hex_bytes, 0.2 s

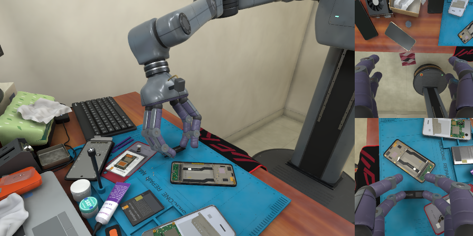R 11 340 467, 29 87 -41, -82 0 -58, 47, tips 22 -33 176, 22 33 176, -22 29 174, -22 -29 174. L 352 136 245, 0 100 0, -64 0 77, 151, tips 22 88 176, 22 -88 176, -22 -88 176, -22 88 176. Camera 382, 1 49 87, 100 -3 0

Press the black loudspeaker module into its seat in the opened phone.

8198027CD800800800B0A80080080080080080080081980A8007E580D800800800800800800000800800800800800800800800800800800800
